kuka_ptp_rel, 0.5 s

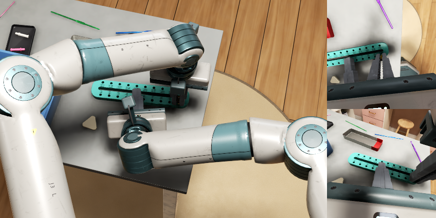R joints 85 -15 -103 85 -146 81 -81, 617 274 33, 77 17 -62, 22 -98 0, 0. L joints 108 28 -121 94 106 -68 57, 618 170 39, 0 0 -100, 0 -100 0, 7. Torso joints 565. Camera 122 130 1135, 39 6 -92, 15 -99 0

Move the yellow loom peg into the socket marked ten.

R: PTP_REL {A1 -0.04, A2 -0.01, A3 0.00, A4 -0.20, A5 0.05, A6 -0.16, A7 -0.11}
R: GRIP(0.3)
L: PTP_REL {A1 -1.47, A2 -0.07, A3 -0.31, A4 -0.04, A5 -1.38, A6 1.22, A7 0.51}
L: GRIP(0.0)
